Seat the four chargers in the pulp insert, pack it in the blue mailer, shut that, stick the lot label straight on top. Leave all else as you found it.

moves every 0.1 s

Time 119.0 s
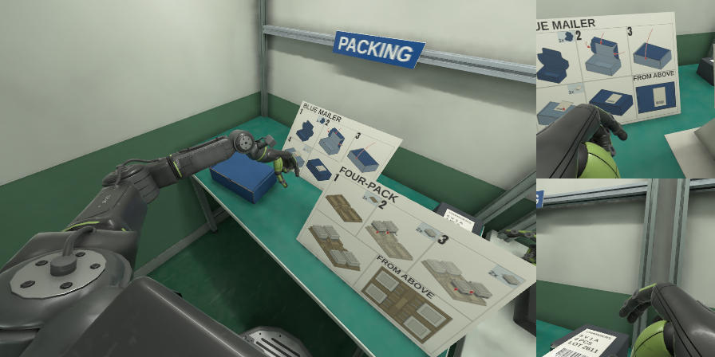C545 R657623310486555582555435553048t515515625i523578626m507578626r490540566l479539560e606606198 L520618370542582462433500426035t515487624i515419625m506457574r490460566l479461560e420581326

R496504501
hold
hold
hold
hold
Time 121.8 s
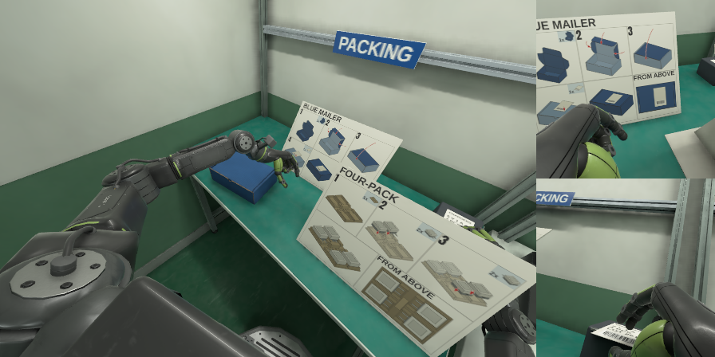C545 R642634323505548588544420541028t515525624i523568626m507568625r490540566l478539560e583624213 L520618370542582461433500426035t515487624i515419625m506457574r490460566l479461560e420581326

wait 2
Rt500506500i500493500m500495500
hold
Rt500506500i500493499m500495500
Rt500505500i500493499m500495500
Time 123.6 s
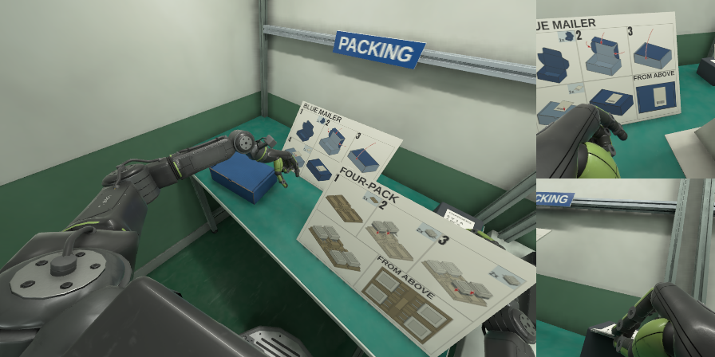C545 R642634323505548588544420541000t515539624i523549625m506555625r490540562l479539556e583624213 L520618370543582461433500426035t515487624i515419625m506457574r490460566l479461560e420581326

Rr500500497l500500498
Rr500500497l500500498
hold
Rr500501498l500501498
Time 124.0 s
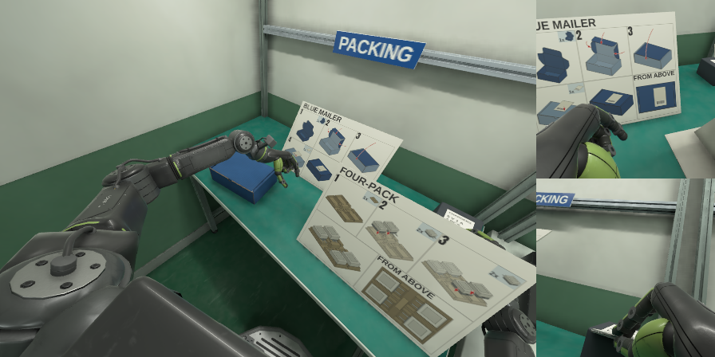C545 R642634323505548588544420541000t514539624i523549625m506555625r490540558l479539553e583624213 L520618370543582461433500426035t515487624i515419625m506457574r490460566l479461560e420581326

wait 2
Rr499501499l500501499
R500497498
R500492499
R501486499r500501499l500501499
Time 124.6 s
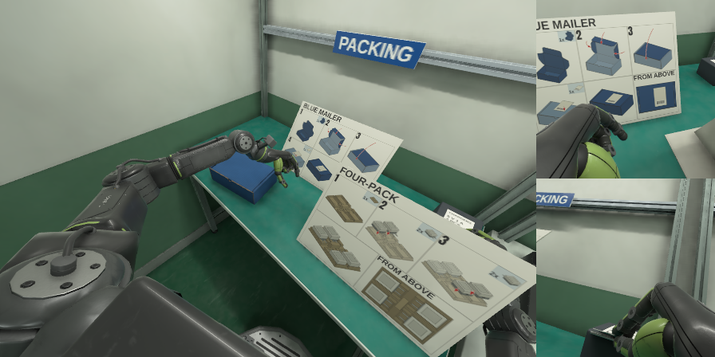C545 R642633323505548588544420541000t514539624i523549625m505553625r490541557l478541552e584623212 L520619369542582461433500426035t515487624i515419625m506457574r490460566l479461560e420581325

R502479500
R508473503
R513469506
R517468508
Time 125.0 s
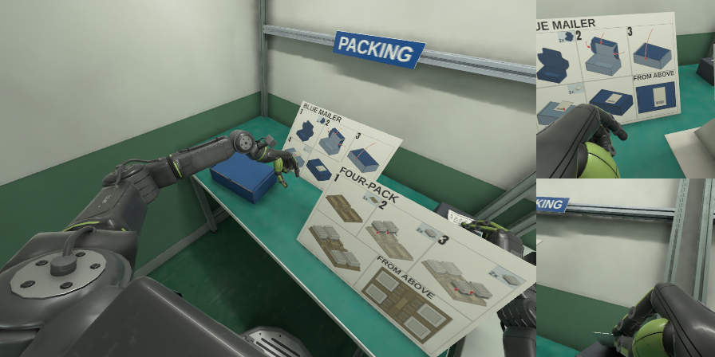C545 R646623325505548588544420541000t514540624i522548625m505552625r490542556l478542551e591619210 L520618370543582462433500426035t515487624i515419625m506457574r490460566l479461560e420581326

R518468509
R514474507e524482502
R508482503
R503490500
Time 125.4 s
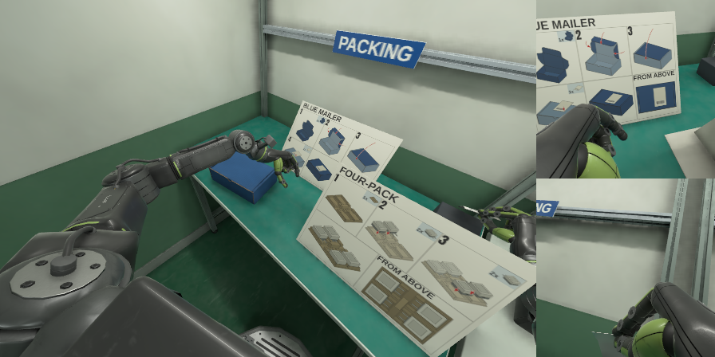C545 R651613328505548587544420541000t514540624i522548625m505552625r490542556l478542551e601612211 L520618369542582461433500426035t515487624i515419625m506457574r490460566l479461560e420581326

hold
hold
hold
hold
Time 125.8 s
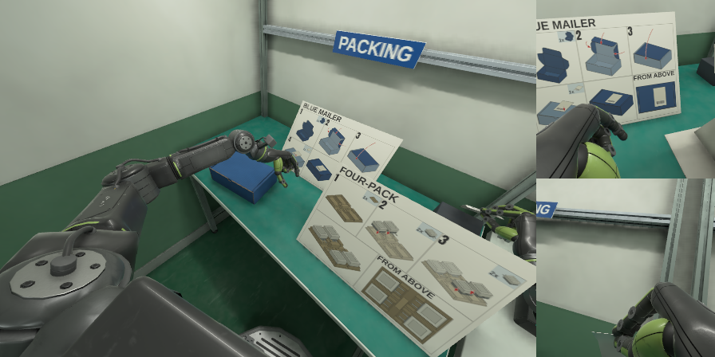C545 R652611328505548588544420541000t514540624i522548625m505552625r490542556l478542551e601612211 L520618370542582462433500426035t515487624i515419625m506457574r490460566l479461560e420581326

R500488504 L499498507500503500500
R502475509 L498497516500507500500
R503464515 L496495523500510500500
R502458519500499501500 L493495524500511500500
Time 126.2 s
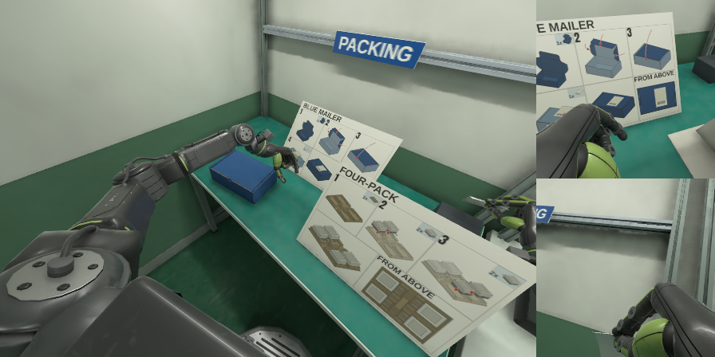C545 R653603332505548588544420541000t514540624i522548625m505552625r490542556l478542551e608605212 L519617376539582458427499432035t515487624i515419625m507457574r490460566l479461560e426581328

R498452519 L492498519500509500500
R492450516m500495497r500501500 L493502512500507500500
R482452509e527449499 L496502505
R472457502501500500500e520455495 L498500500501501500500
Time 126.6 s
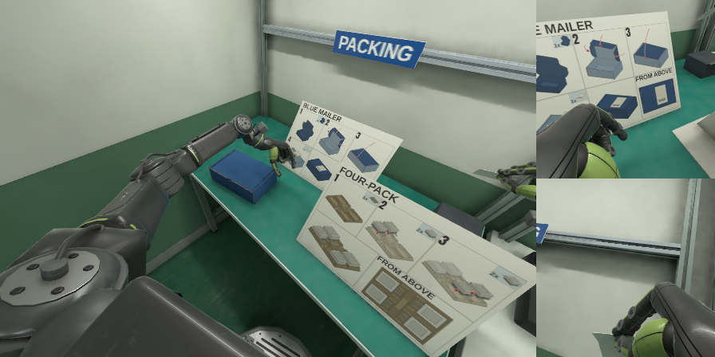C545 R649582339505547588544420541000t514540624i522548625m506553624r490542556l478542551e621584212 L517618381534582454420499440035t515487624i515419625m506457574r490460566l479461560e433581330

R462465496e514463492
R457472491500500501500e509472490
R453480488
R450485487
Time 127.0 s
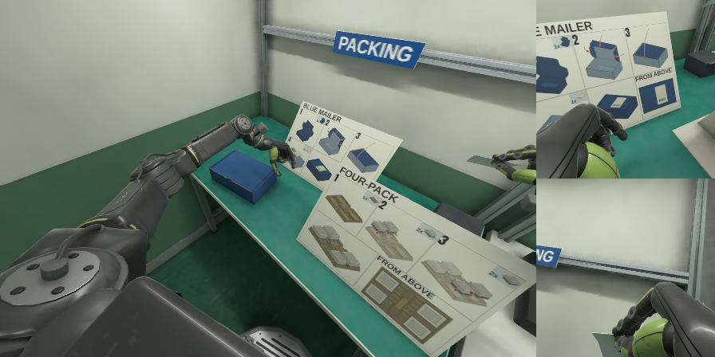C545 R632569336505547588545420540000t514540624i522548625m506553624r490543556l478542551e626571208 L517618382534582454420500440035t515487624i515419625m506457574r490460566l479461560e433581330

R448489488
R448491489501500500500
R447493490
R447495492
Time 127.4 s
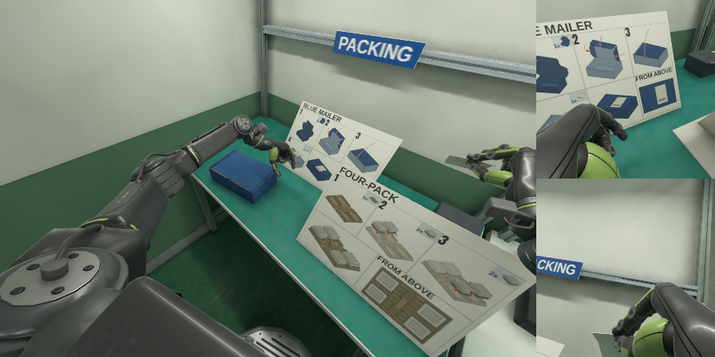C545 R610566332505546589545420539000t514540624i522548625m506553624r490543556l478542551e626571208 L517618382534582454420500440035t515487624i515419625m506457574r490460566l479461560e433581330

R447497495
R447500498501499500500
R450503502
R455507505
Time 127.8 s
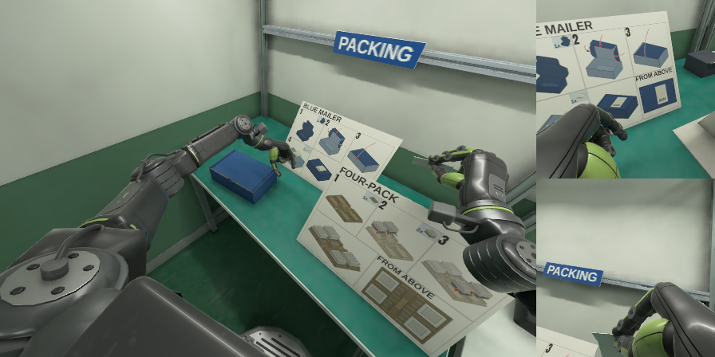C545 R588566331504546589545420539000t514540624i522548625m506553624r490543556l478542551e623577220 L517618382534582454420500440035t515487624i515419625m506457574r490460566l479461560e433581330

R467511506
R480513505
R492508502
R498502499
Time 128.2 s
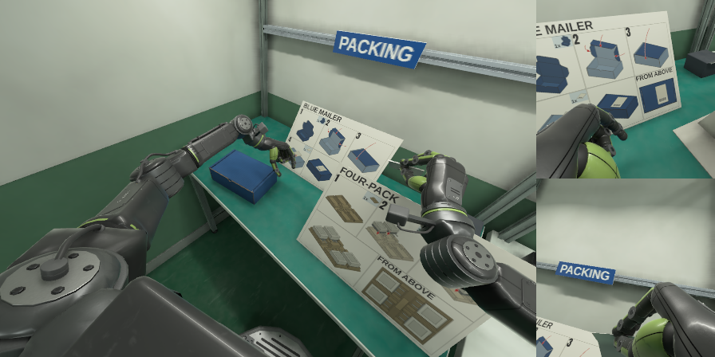C545 R578571334504546589545420539000t514540624i522548625m506553624r490543556l478542551e620583227 L517618381534582454420500440035t515487624i515419625m506457574r490460566l479461560e433581330

hold
hold
hold
B502506502
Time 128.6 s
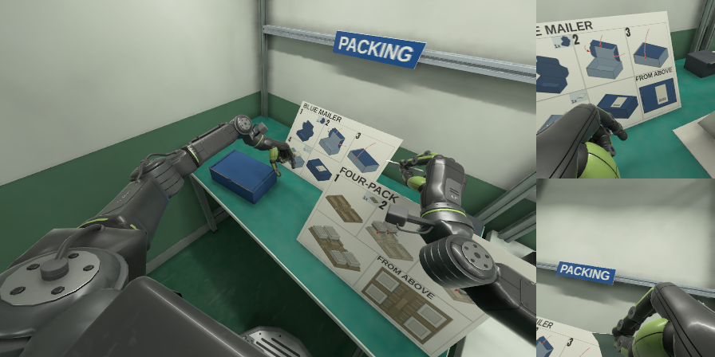C545 R578571334504546589545420539000t514540624i522548625m506553624r490543556l478542551e619583228 L517618382534582454420500440035t515487624i515419625m506457574r490460566l479461560e433581330

L500499499 B505517505
B508529508
B511540512
B513549515
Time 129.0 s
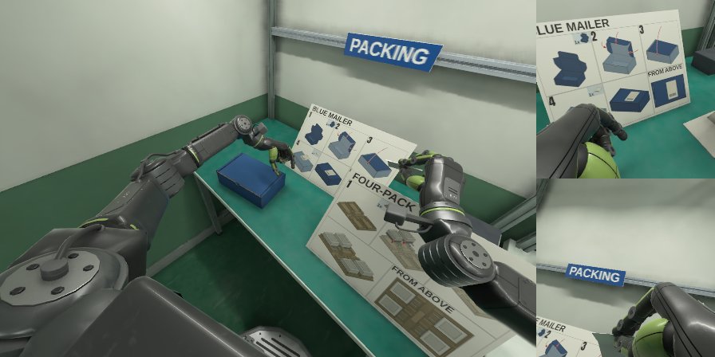C545 R577571334504545589545420539000t514540624i522548625m506553624r490543556l478542551e618583230 L516618383534582455420500440035t515487624i515419625m506457574r490460566l479461560e432581332

B514554516
B515556516
B515556517
B514554516
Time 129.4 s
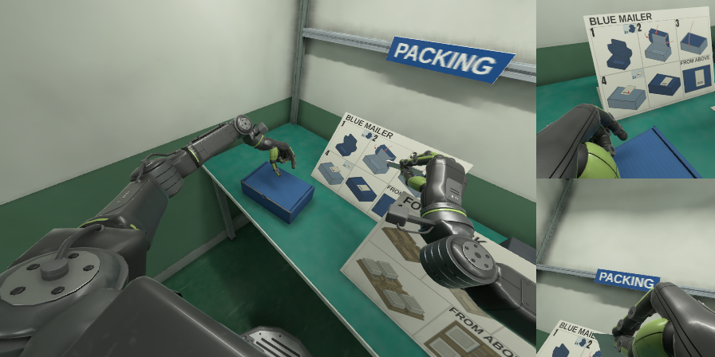C545 R578571333504546589545420539000t514540624i522548625m506553624r490543556l478542551e620583227 L517618381534582454420500440035t515487624i515419625m506457574r490460566l479461560e433581330

B513548514
B511540512
L502498497500500500500 B508529509
B505517505
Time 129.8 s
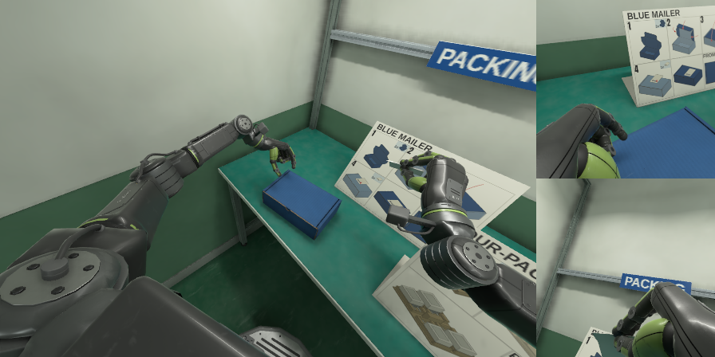C545 R578571333504546589544420539000t514540624i523548625m506553624r490543556l478542551e621583226 L518618381535582454420500440035t515487624i515419625m506457574r490460566l479461560e435581329

L503497496
hold
hold
hold
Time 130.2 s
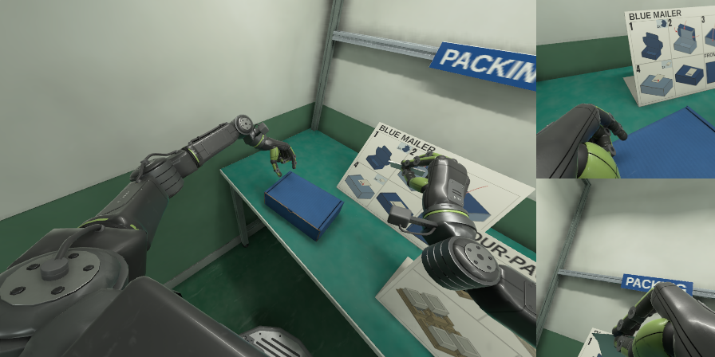C545 R578571333504545589545420539000t514540624i523548625m506553624r490543556l478542551e619583227 L517618381534582454420500440035t515487624i515419625m506457574r490460566l479461560e433581331

Rt503518493i499496498m500495498
hold
hold
hold
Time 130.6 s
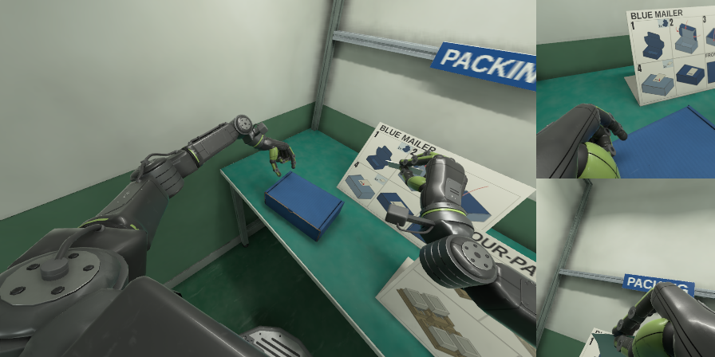C545 R578571334504546589545420539000t514540624i522548625m506553625r490543556l478542551e620583227 L517618382534582454420500440035t515487624i515419625m507457574r490460566l479461560e434581330

hold
hold
R491503503
R480508507501500501500 L499500499
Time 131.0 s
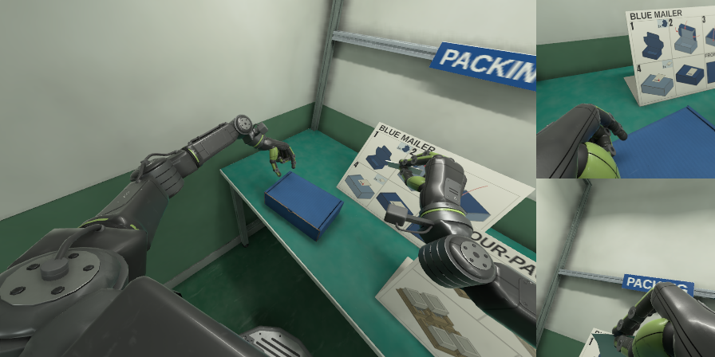C545 R576572334504546589545420539000t514540624i522549625m506553625r490543556l478542551e619584229 L517618382534582454420500440035t515487624i515419625m506457574r490460566l479461560e433581330

R471519511502500501500
R466529513503500501500 L499499499
R462534514503500501500
R461534515503500501500
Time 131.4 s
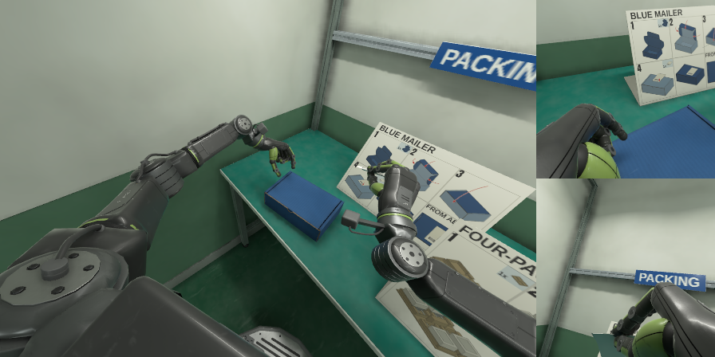C545 R563583340503543590546419537000t514540624i522549625m506553625r490543556l478542551e608595238 L517618382534582454420500440035t515487624i515419625m506457574r490460566l479461560e433581330

R459531516503500502500e465524524
R458529517503500502500e463521524
R458527518503500502500e461519523 L500499498
R459528519502500502500e460517521
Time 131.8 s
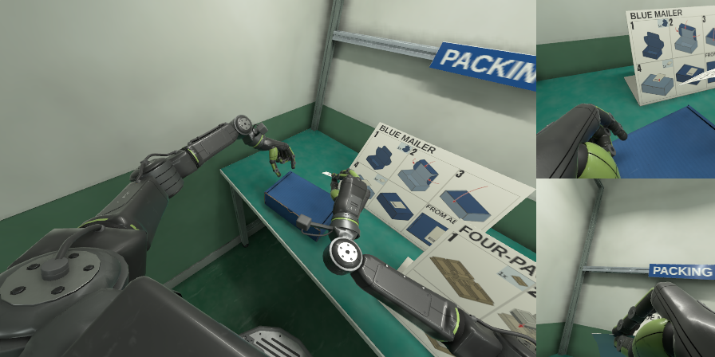C545 R545596348502539592548419533000t514540624i522549625m506553625r490543556l478542551e592605248 L517618381534582454420500440035t515487624i515419625m507457574r490460566l479461560e433581330

R461528518502500501500e460514519
R466529515502500501500e463511515
R476526510502500501500
R486520505
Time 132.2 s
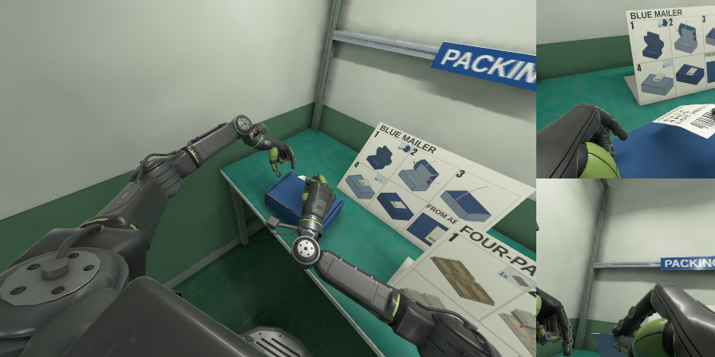C545 R530609356502536593549418530000t514540624i522549625m506553625r490543556l478542551e577610255 L517618381534582454420500440035t515487624i515419625m506457574r490460566l479461560e433581330

R494511501
R499503499
hold
hold
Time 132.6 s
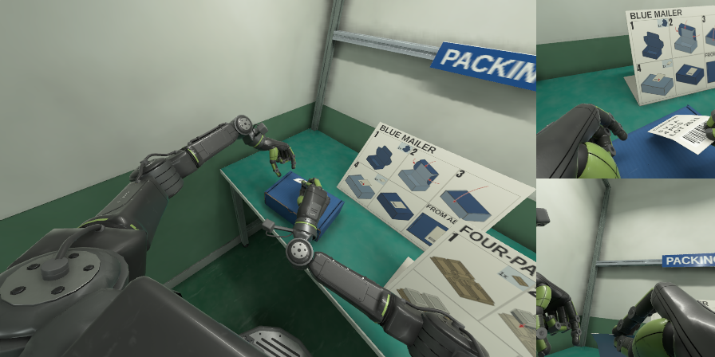C545 R528612356502536593549418530000t514540624i522549625m506553625r490543556l478542551e575611255 L517618381534582454420500440035t515487624i515419625m506457574r490460566l479461560e433581330

R500504502501501503500 Lt500494500i500506500
R500508504502503505500 Lt500498500i500502500
R499511504502504505500 Lt500492499i500507499m500500499r500500499l500499499
R499510502500503504500 Lt500496500i500505500m500500501l500499500
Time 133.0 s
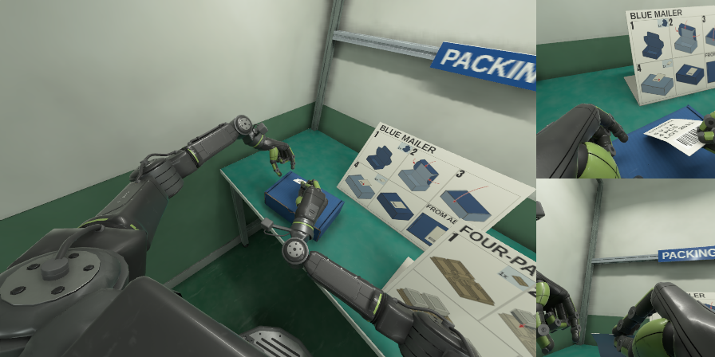C545 R528615358503534594555421527000t514540624i522549625m506553625r490543556l478542551e571612255 L517618381534582454420500440029t515483624i515423625m507457574r490460566l479461559e433581330

R499510498498501504500 Lt500496500
R497509495496500505500 L502499497t500497500i500503500m500500501l500500501
R496509494495500505500 L510503493499502499500t500496500i500504500r500500501
R495508494495500505500 L520508487498503498500t500499500i500501500
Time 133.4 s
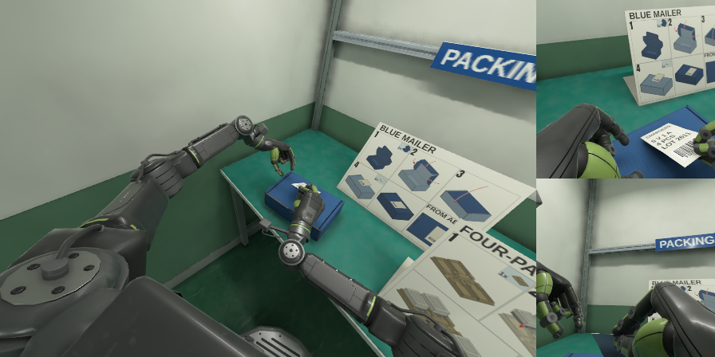C545 R527620357502539592560426530000t514540624i522549625m506553625r490543556l478542551e568614254 L518619380534581453419500441021t515478624i515429625m507457575r490460566l478461560e435581330

R496509494495500505500i500496498m499493497 L530513482497504498500t500494499i501506499m500500499r500500499l501500499
R498509495495500505500e498501499 L535516479496505498500t500498500i500501500r499500500l501500500
R499510497495500505500 L532516480497504498500t500495499i500505499r500500499l500500499
R500511498495500504500 L524515484498503498500t499502501i499498501r500500501l500501500
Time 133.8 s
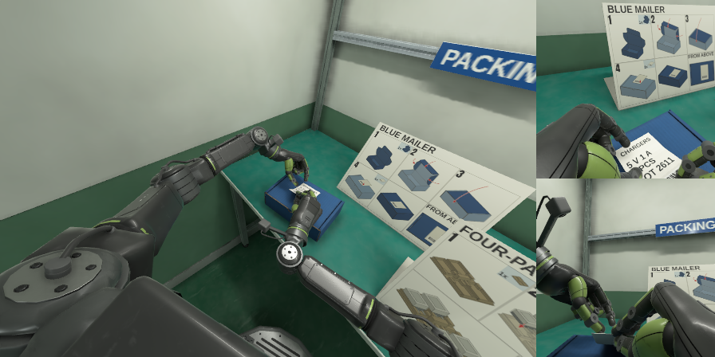C545 R525625356498546589566433535000t515540624i524548625m506553625r490543556l478542551e567615253 L532626372534578447416500446015t516474624i515432625m507457574r490460566l479461560e443586329

R499511498495500504500 L513515490t500496499i500504499r500500499l500500499
R499510498496500504500 L505514495499501499500t500502501i500498501m500500501r500500501l501500500
R500505498 L501510498t500501500
L501507498l500500501
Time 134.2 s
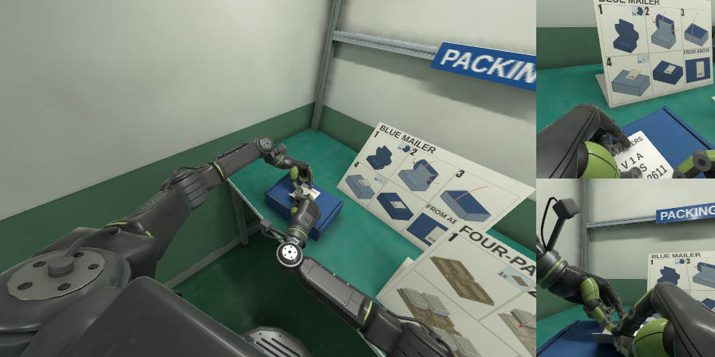C545 R525629355496550586569439539000t515540624i524548625m506553625r490543556l478542551e566616252 L535632370534576445415500448016t516474624i515431626m507457574r490460566l479461559e448589328

R500499498500500500500
R500498498 Lt499501500
Li499498500
hold
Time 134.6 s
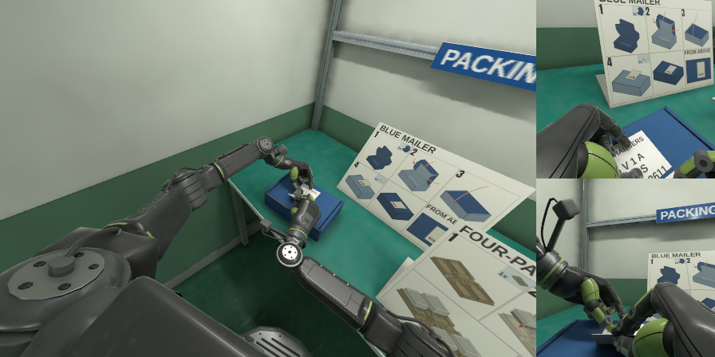C545 R525630355496551586569439539000t515540624i524548625m506553625r490543556l478542551e566617252 L535632370534576445415501448016t516476624i516432625m507457574r490460567l479461560e448590328

Rt502514495i499500500m500495497 L500503497i499497500
Rt501505499i500499500m500498499 L500508497i498497500
R500496498t500499500i500501500m500501500 L500513497t498501500
R500495497t500496500i500502501m500503500 L499516497i498496501
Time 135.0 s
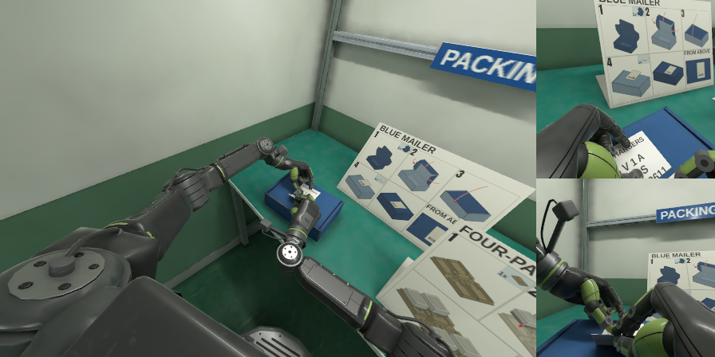C545 R525630356496551586569439539000t514539624i524549625m506554625r490543556l478542551e566617252 L536632371535576445415502448017t516477624i516433624m507457575r490460567l479461560e449590328

R498495496t501495499i501505501m500505500 L499519497t498499500i498496501
R493494491t502484499i501523501m500516500r500499502l500498504 Lt499494499i499501500m500500499r500500498l500500499
R488491486t503477499i502526501m500518500r500498506l500499503 L498519495t499489498i500505499m500500497r500500497l501500497
R483489482t505477498i500521499m500515500r500498506l501498506 Lt498486498i499505499r500500497
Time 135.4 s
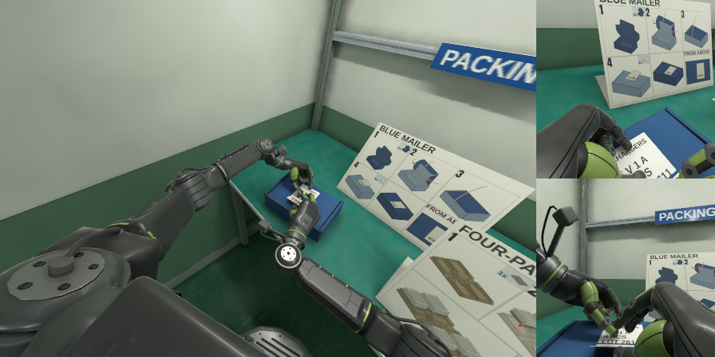C545 R524629354498551586569438538026t509525624i524565627m506568625r490541559l478540553e566617251 L536633371535575445414502448017t519480624i517440623m507457573r490460565l479461559e450590328

R479489480t509481498r500500502l501500503e495503497 Lm500500497r500500497l501499497
R479490482t512483498r500500502l500500503 Lm500500497r500500497l501500497
R490493488t504500501r500500502l500500502 Lt494484497i498494502m500500497r500500497l500500498
R498499497t499510502 Lt494490498i498494502m500500497r500500497l500500498
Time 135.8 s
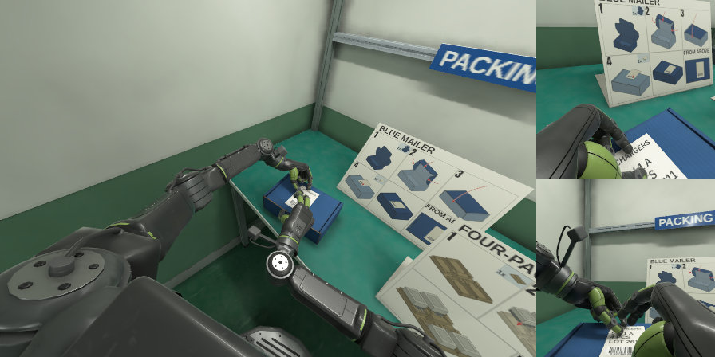C545 R518626349496550586568438539053t518507622i524575626m506575625r490541563l478540557e565618251 L536633372535576445415502448012t521477625i517442622m507457569r490460561l479460555e451590330

Rt497512502r500500502 Lt495494499i499493503m500500497r500499498l500499498
Rt499506501r500500502l500500501 Lt494495499i498492503m500499498l500499499
R502500501t499502500 L500517497t494496499i498491503m500499500r500499500l500500501
Li498490503m500500502r500499502
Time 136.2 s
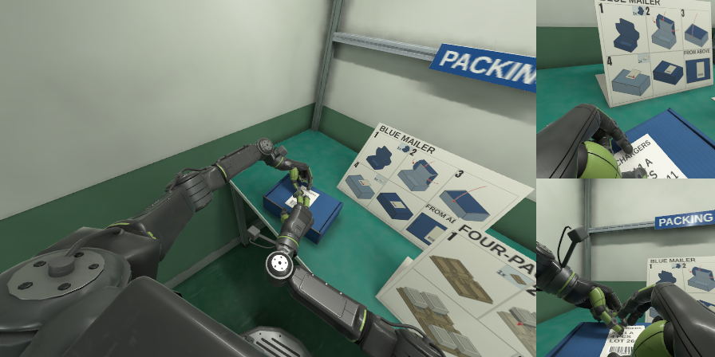C545 R518626348496550586569439539042t515518625i524575626m506575625r490541565l478540559e564619251 L536633372535576445415501448013t521477624i518443622m507456567r490459559l479460554e451590329

Rl501499501 Lm500500503r500500503l500501502
R502500502 Lt494496500i497489504m500501503l500501502
R503501503 Lt494497500m500500503r500500502l501500502
Lr499500502l501500502
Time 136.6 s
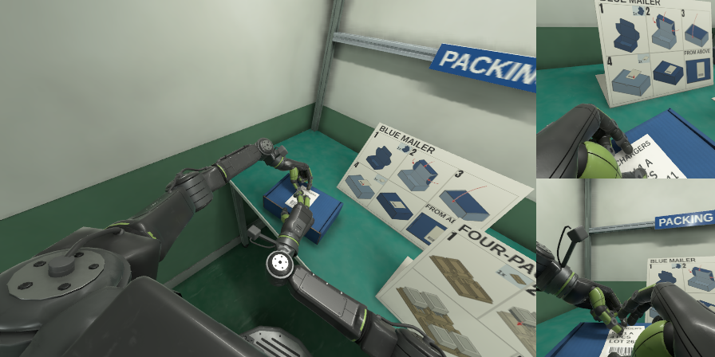C545 R518626349496550586569439539042t515518624i524575626m506575625r490541566l479539560e565618251 L536633372535576445415501448013t521478625i517444622m507457570r491459562l479461556e451590329

Li498488503
Lm499500501
Lr500500501l500500501
R503499499 L500515497m500500501
R509495493 L500507497
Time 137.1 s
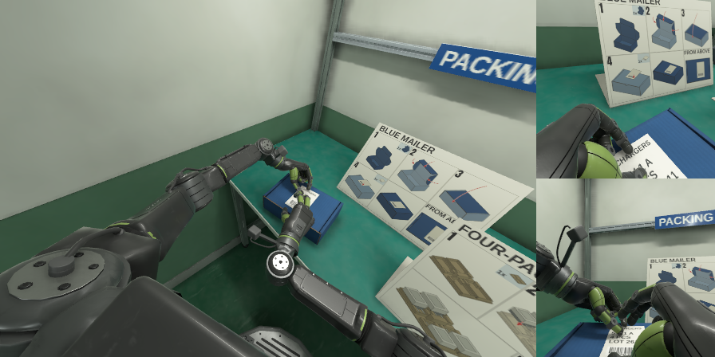C545 R519626349496550586569439539042t515518624i524575626m506575625r490541566l479539560e565618251 L536633372535576445415501448013t521478625i518443622m506456572r490459564l479461558e451590329

R515491486 L500499497m500500501
R522486478499501501500 L500493497
R527482473498503503500e526501484 L498489496
R530479473495505505500e523499486 L491486488501498500500e475497500
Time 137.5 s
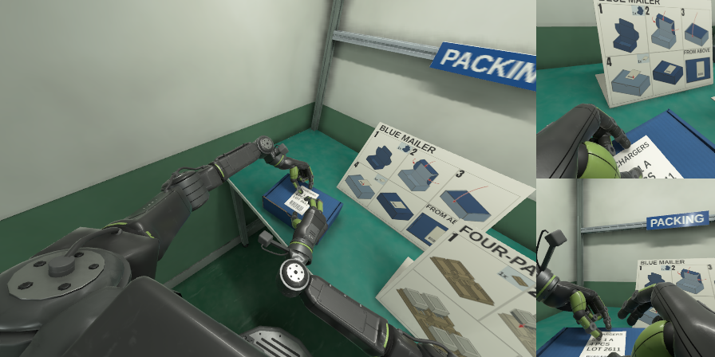C545 R527621339497552585571441539042t515518624i524575626m506575625r490541566l479539560e573619243 L535631370533576445415500448016t515475624i516433625m506456573r490459565l479461558e447589328

R530478475493508508500e516500488 L483488479501497500500t499501500i499498500m500500501r500500502l500500501
R528479478493509509500 L479492475t500501500
R526482481493508508500 L480498476
R521487486494507506500 L487504484
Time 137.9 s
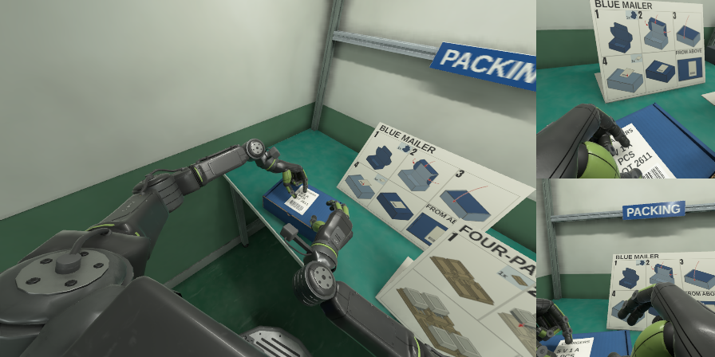C545 R539613330499560580581454536042t515518624i524575626m506575625r490541566l479539560e579619239 L527628361535577447416500445017t515476624i515431625m506456574r490459566l478461559e431590326

R515491490496505504500 L494510491
R509495495498503502500 L499514496
L500514498
R500499499500500500500 L500508499
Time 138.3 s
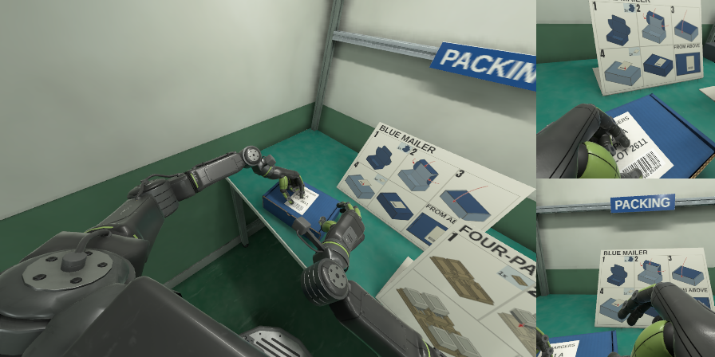C545 R543611327500564577585459534042t515518624i524575626m506575625r490541566l479539560e579619238 L525633360536576446416501445017t516476624i515432625m506456574r490459566l478461559e429592324

hold
R500499499 Lt498500500i499498501
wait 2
Lt497499500
R500499498 L499506497i498497501
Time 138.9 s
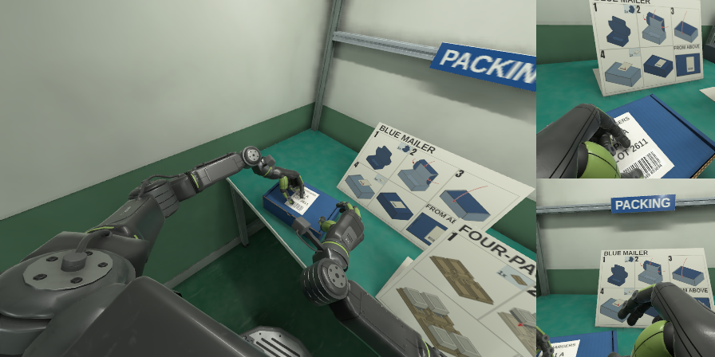C545 R543610328500564577585459534042t515518624i524575626m506575625r490541566l479539560e579619239 L526633360536576446416502445017t516476624i516432625m506456574r490459566l478461559e430592324

Li498496501
R500499498
R500499499 Li498496501
Lt497500500
Ri500501500m500501500 Li498495501
Rt500487500i500513500m500513500 L500499498t497514500i498481500
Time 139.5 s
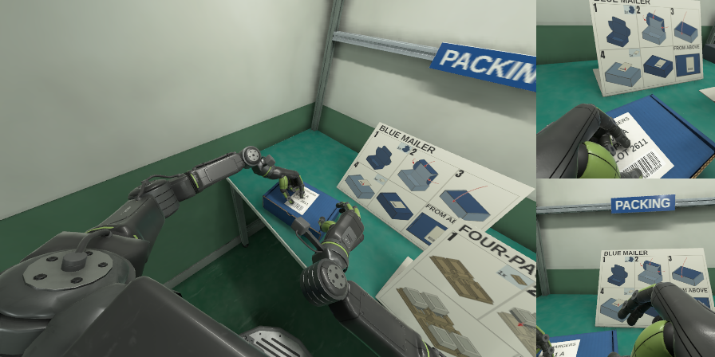C545 R543610327500564577585459534042t515518624i524575626m506575625r490541566l479539560e579620239 L526633360536576447416502445016t515475625i515432625m506456574r490459566l478461559e430592324

Rt500479500i500521500m500522500 L500488498t497528499i498467498
L495474504502499503500t498527499i498465497
L488463511504497504500t502512499i501488499
L480462518506495505500t502500500i501505501e484474507
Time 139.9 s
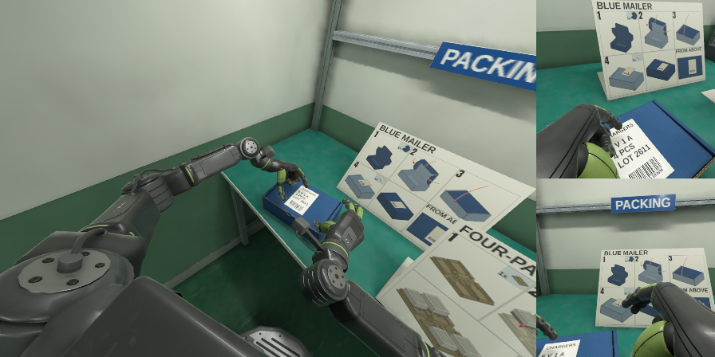C545 R543610327500564577585459534083t515498625i524596626m506597625r490541566l479539560e579619238 L523624362534579449417500444060t513502624i513398624m506456574r490459566l478461559e426587325

L474465523508493506500i501510502
L472469526509493507500i501506501
L474471526509493507500t501499500
L479476522507494506500
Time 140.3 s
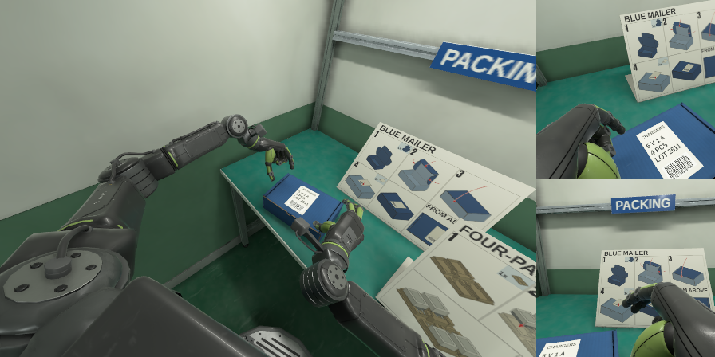C545 R543610327500564577584459534085t515497624i524596626m506597625r490541566l479539560e579620238 L511611374531588463424500435052t514499624i515408626m506456574r490459566l478461559e420577327

L484482515505495504500
L490488509503497503500
hold
hold
